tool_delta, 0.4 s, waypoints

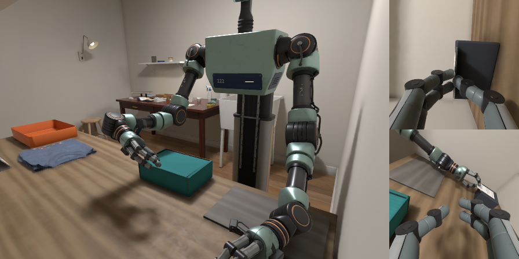R -130 278 576, 70 36 -61, -41 -49 -77, 14, tips 0 -16 145, 12 15 147, -12 15 147. L 35 355 264, -78 0 -63, 0 100 0, 0, tips 0 6 145, 12 -7 146, -12 -6 146. Base. Camera 1230, -1 29 96, 100 2 0

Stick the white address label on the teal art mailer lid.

R500500500500500500501t500500500i500500500m500500500 L500489495t500489494i500508496m500509496 B500500500
